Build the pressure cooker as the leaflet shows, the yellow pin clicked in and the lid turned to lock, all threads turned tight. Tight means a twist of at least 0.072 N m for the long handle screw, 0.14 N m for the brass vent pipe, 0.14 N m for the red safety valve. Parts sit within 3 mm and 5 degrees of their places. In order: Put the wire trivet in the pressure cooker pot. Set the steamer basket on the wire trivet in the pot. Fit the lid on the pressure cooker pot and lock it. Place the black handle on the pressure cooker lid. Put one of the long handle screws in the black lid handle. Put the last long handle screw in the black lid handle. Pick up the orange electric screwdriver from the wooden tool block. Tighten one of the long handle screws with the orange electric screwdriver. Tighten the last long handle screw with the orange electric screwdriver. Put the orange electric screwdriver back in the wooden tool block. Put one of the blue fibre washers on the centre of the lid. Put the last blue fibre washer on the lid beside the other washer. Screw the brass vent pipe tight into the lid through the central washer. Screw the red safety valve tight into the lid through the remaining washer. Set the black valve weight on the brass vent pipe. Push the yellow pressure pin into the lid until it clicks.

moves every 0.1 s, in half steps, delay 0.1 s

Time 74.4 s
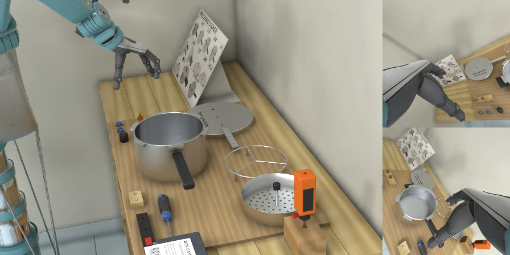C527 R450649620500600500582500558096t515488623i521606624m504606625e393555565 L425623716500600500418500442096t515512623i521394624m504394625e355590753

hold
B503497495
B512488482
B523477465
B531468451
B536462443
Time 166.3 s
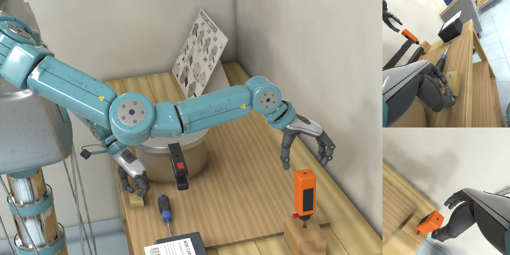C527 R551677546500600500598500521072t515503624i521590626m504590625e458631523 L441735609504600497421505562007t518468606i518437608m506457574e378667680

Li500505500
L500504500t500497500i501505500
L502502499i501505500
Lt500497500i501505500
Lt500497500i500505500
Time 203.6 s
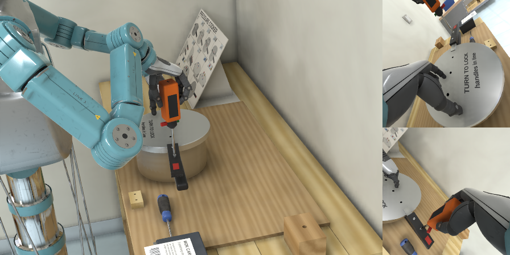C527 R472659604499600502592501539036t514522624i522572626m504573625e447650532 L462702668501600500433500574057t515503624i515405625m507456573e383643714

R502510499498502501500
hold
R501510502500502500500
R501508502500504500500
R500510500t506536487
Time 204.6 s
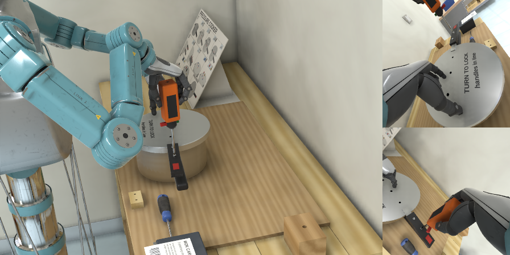C527 R472659604499600502594501535036t516521624i522572626m505573624e447650533 L462702668501600500433501574057t515503624i515405625m507456573e383643714

R500510500500502500500
R500510500500502500500
R500510500498502501500
R501510502498502501500
hold
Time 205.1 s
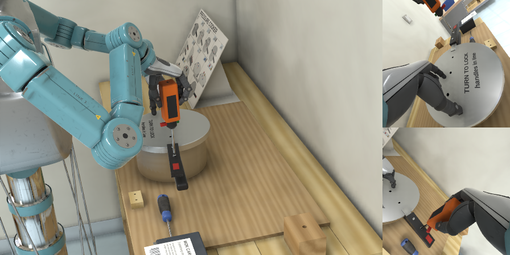C527 R472660604498600502594501533036t516521624i522572626m505573624e447650533 L462702668501600500433500574057t515503624i515405625m507456573e383643714

R500508500500502500500
R502510499498504501500
hold
R501510502498502501500
hold
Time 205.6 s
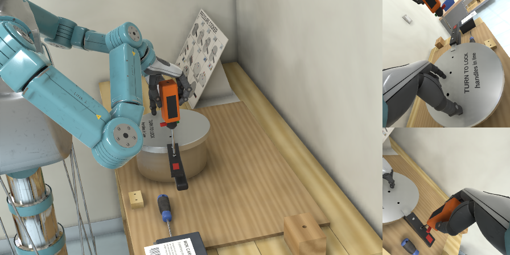C527 R472660604498600502595501531036t516521624i522572626m505573624e447650534 L462702668501600500433500574057t515503624i515405625m507456573e383643714

R500508500500502500500
R502510499
R502510499498502501500
R502510499498504501500
hold
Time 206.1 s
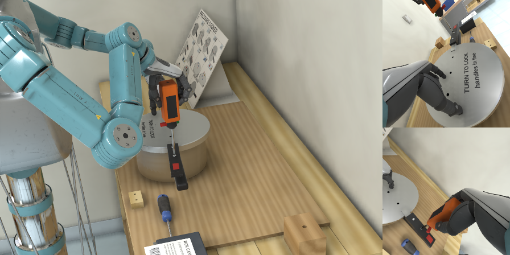C527 R472660604498600502595501530036t516521624i522572626m505573624e447650534 L462702668501600500433500574057t515503624i515405625m507456573e383643714

hold
R500510500498502501500
hold
R501510502498502501500
hold
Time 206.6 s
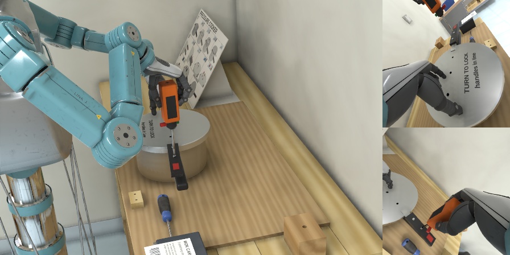C527 R472660604498600502596501528036t516521624i522572626m505573624e447651535 L462702668501600500433501574057t515503624i515405625m507456573e383643714

R502508499498502501500
R502510499500504500500
hold
R500510500498502501500
hold
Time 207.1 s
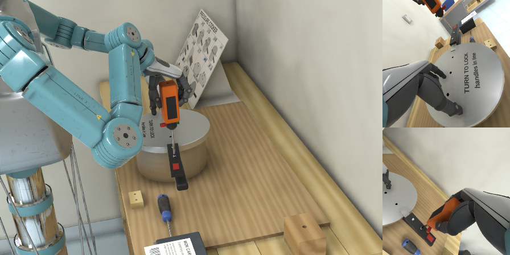C527 R472660604499600502597501525036t516521624i522571626m505573624e446651535 L462702668501600500433501574057t515503624i515405625m507456573e383643714

R501508502498502501500
hold
R503500500500500500500t511536487m499488497 L503502500500500500500
hold
Rt516536487i497475491 L503502500
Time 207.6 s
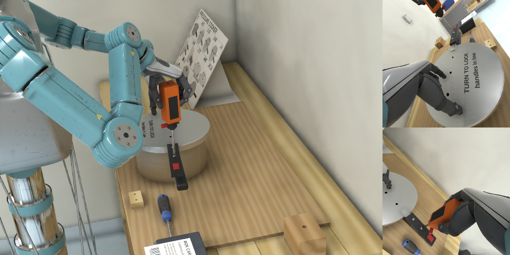C527 R472660604498600502597501526036t508522623i523570626m506575625e446651535 L462702668500600500433500574056t515502624i515405625m507456573e383643714

hold
R500500500
hold
R501500502500500500500
R501496502500494500500
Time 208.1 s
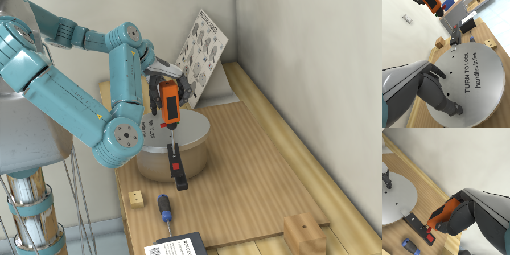C527 R472660604498600502597501526036t515521624i522571626m504573625e446651535 L463702668501600500433500574057t516502624i515405625m507456573e383643714

R500494500500486500500
R500494500502482499500
R500492500502482499500
R501492502500482500500t505537487m500492497
R501494502500482500500
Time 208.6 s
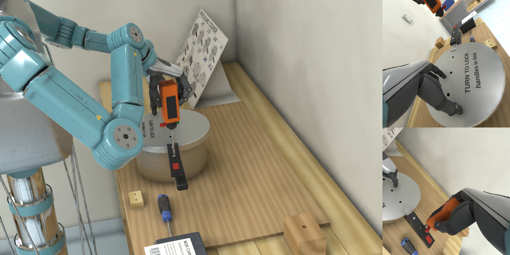C527 R472660604498600501593502538035t520521624i521571626m504571624e447650532 L463702668501600500433500574057t515502624i515405625m507456573e383643714

R500496500500480500500t502537487
R499496498502482499500
R500494500500488500500t500537487
R500492500
R500490503
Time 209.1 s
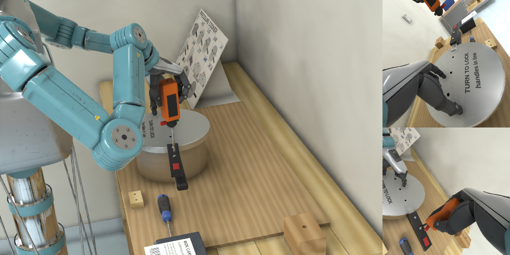C527 R473659604498600501586501552035t521521624i521572626m504571624e447648529 L463702668501600500433500574057t515502624i515405625m507456573e383643714

R500490500
Rt500536487
hold
R500498500
hold
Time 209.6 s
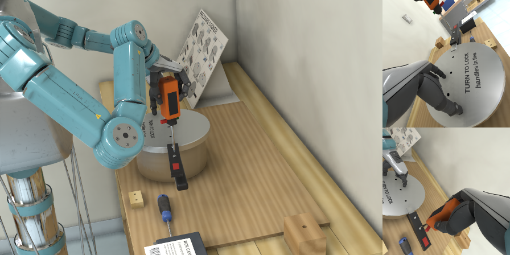C527 R473657604498600501585501552036t518521624i521572626m504572624e448648529 L463702668501600500433500574057t515502624i515405625m507456573e383643714

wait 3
R498498501
hold
hold
Rt501536487m501491497
hold
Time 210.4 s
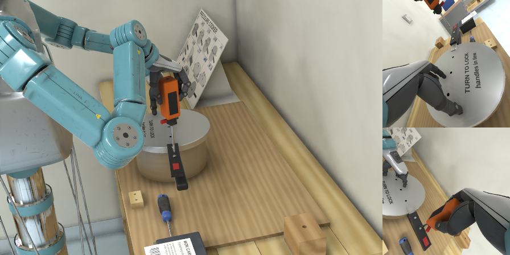C527 R472657604498600501585501552036t517521624i521572626m504572624e448648530 L463702668501600500433500574057t515502624i515405625m507456573e383643714

R509498492 L498494501
R528496480 L498480501
R548492464 L493470511t500501500i500499500m500500502
R565490453 L483476524500498500500
R574492445 L467486542500494500500t500494500i500506499
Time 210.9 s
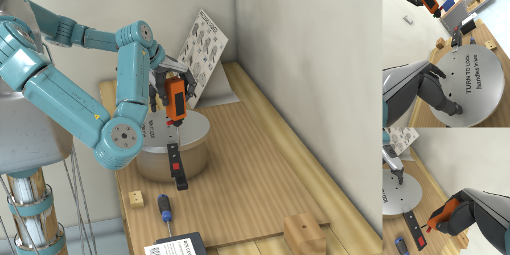C527 R478657600498600501585502552036t514522624i522572626m505573624e448646526 L462699669501600500433500574056t515502624i515405625m507456573e382642715

R580494443 L451496563500492500500t500491496i500512490
R583498440502504499500 L439500578500492500500t500487489i500512488
R583502440502506499500 L436504583498492501500t500487484i501511484
R580510440500508500500t505536487 L434508584498492501500t500490486i501510490
R581518442499510498500 L434518584500492500500t501489491i501509494
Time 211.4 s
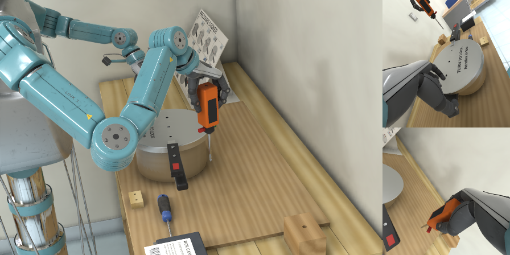C527 R499656585497600502586501550036t514522624i522572626m505573624e448641515 L449697686501600500428501570036t516489615i515419613m507456574e366636724

R580524443499510498500 L437532582500490500500t500494497i500504499m500500499
R579528441499512498500 L441544579501490502500t501496499i501502500m499500500
R577532443499514498500 L441552576501490502500t500496499i500504499m500500499
R577534445499516498500 L442556575500492500500t501490497i502511496m500500497
R577534445499516498500 L442556575500492500500t500501500i500501500m500500501
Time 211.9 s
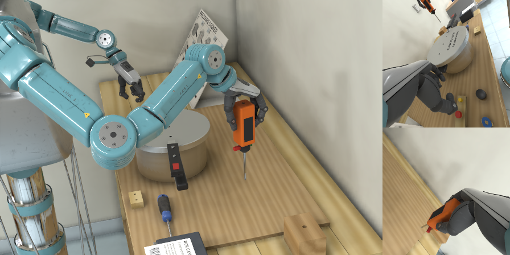C527 R520663569498600501591502541036t514522624i522572626m505573624e448638513 L433706707500600500422500563021t516479607i517428608m506456574e351629729

R578534447500514500500 L442556575500490500500t500501500i500501500m500500501
R577534445500514500500 L447560568501490502500t500504501i499495502
R577532445499514498500t506536487 L457564555501492502500
R574532448499514498500 L467560539500494500500
R569530455499512498500 L480550524500496500500e506524485
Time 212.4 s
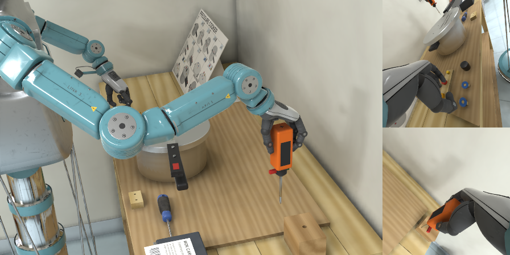C527 R541673554497600501596502529036t515522624i522572626m505573624e454635519 L419722726500600500418500557019t517477606i517430607m506456574e345633726

R552528466499510498500 L490534510i500499500
R529528482 L498514504503498500500
R511524494
R503512500 L500500500500500500500
hold
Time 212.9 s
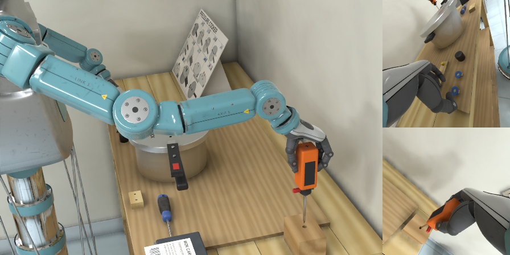C527 R552681546498600501598502522036t515522624i522572626m505573624e459630527 L416729729500600500416500554020t517477606i517428608m506456574e346637724

hold
hold
hold
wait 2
R499504498
R497510497
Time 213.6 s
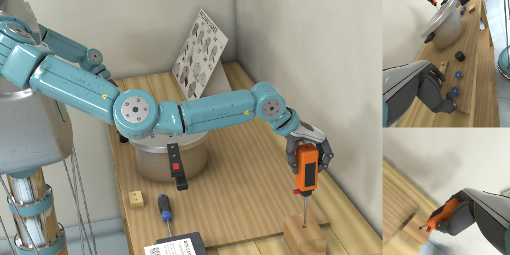C527 R553681546498600501598502522036t515522624i522572626m505573624e459631527 L416730729500600500416500555020t517477606i517428608m506456574e347637724

R496512498
R498512501
R500516500
R500520500
R500528500
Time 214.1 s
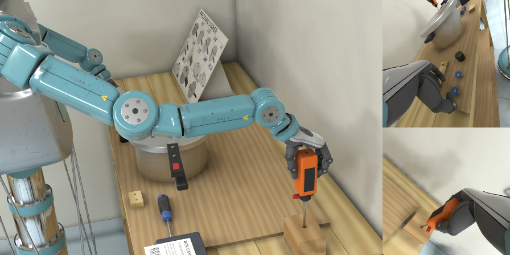C527 R552685546498600501598502522036t516521624i522572626m505573624e459632528 L416730729500600500416500555020t517477606i517428608m506456574e347637724

R500536500 L498502501
R498540501 L498518501
R498538501 L500534500
R500530500 L502534499
R500520500 L500526500
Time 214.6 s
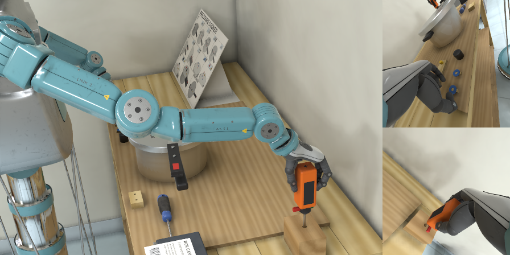C527 R552695546498600501598502522036t516521624i522572626m505573624e460632532 L416733729500600500416500555020t517477606i517428608m506456574e348640722

R500514500 L498518501
R500512500t504528492i499480494m500492498 L499514498
R500506500t501510498i499493498m500497499 L500508500
Rt500499500i500501500m500501500
Rt500499500i500501500
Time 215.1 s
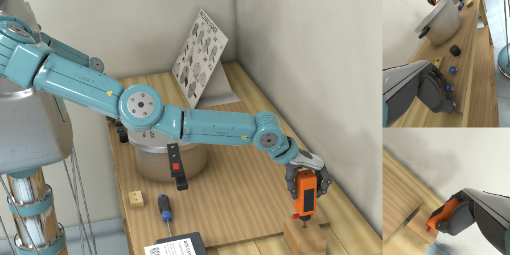C527 R552699546498600501598501522037t516521624i522572626m505573625e461631536 L416738729500600500416500555020t517477606i517428608m506456574e350644720

Rt500499500i500502500m500502500
Rt500499500i500502500m500503500
Rt500494500i500505500m500506500
Rt500489500i500510500m500511501
Rt500488500i500512500m500513501
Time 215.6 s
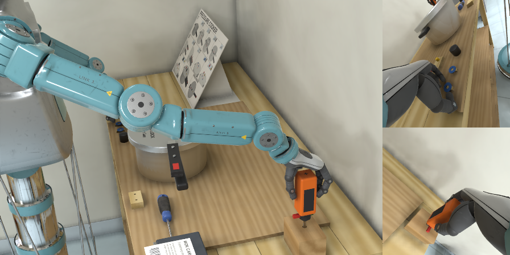C527 R552699546498600501598502522047t516516624i522577626m505578625e461631536 L416738729500600500416500555020t517477606i517428608m506456574e350644720

Rm500509501
Rm500503500
Rt500499500m500499500
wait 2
Lt501495500i501505500
hold
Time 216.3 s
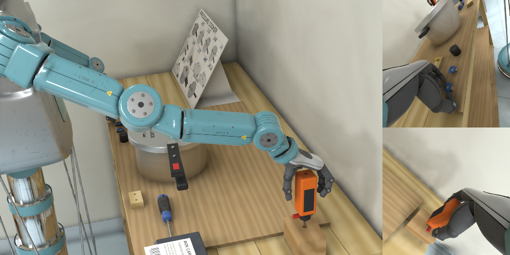C527 R552699546498600501598502522066t515506624i522588626m504588626e461631536 L416738729500600500416500555020t517477606i517428608m506456574e350644720

hold
Li500505500
Lt500499500i500505500
Lt500499500i500505500
Lt500497500i501505500
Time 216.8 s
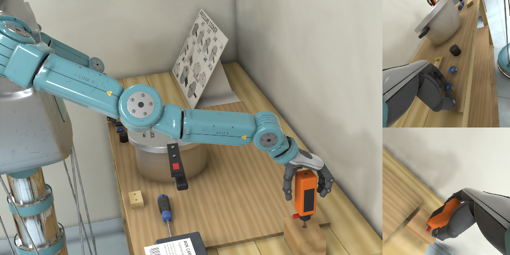C527 R552699546498600501598502522066t515506624i522588626m504587626e461631536 L416738729500600500416500555011t517472606i518436608m506456574e350644720

Lt500496500i500505500
Lt500500499i500501499
Lt500498498i500503498m500500498
R500490500 L500496500t501496498i501504498m500500497
R500468500 L500486500m500500497
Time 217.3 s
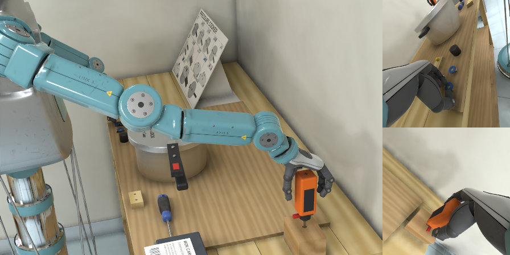C527 R552699546498600501598502522066t515506624i522588626m504587626e461631536 L416738729500600500416500555009t517471606i518439608m506456573e350644720

R500452497 L500480500t500496499m500500497
R499442498 L500478500m500500497
R498428501 L500468497m500500497
R495414504 L503452495m500500497
R476422515502500499500t500501500e485500453 L513436481
